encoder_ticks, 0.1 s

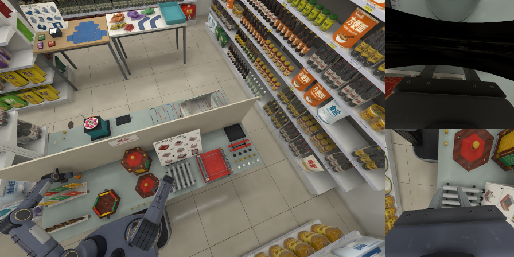R joints 22 3 -23 119 -8 55 -140, 260 -399 253, -3 20 -98, 98 17 0, 37. L joints 17 61 0 63 -24 40 -3, 637 343 83, 20 -1 -98, -1 -100 0, 66. Torso joints 582. Base. Camera 151 -520 1399, 39 -19 -90, -34 -94 5
2294,2080,1792,3397,1962,2669,460,37,2238,2747,2048,2770,1779,2503,2013,66,582,0,0,2048

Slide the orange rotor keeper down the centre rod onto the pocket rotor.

2294,2079,1792,3397,1962,2669,460,37,2247,2797,2039,2757,1775,2457,2019,66,582,0,0,2048
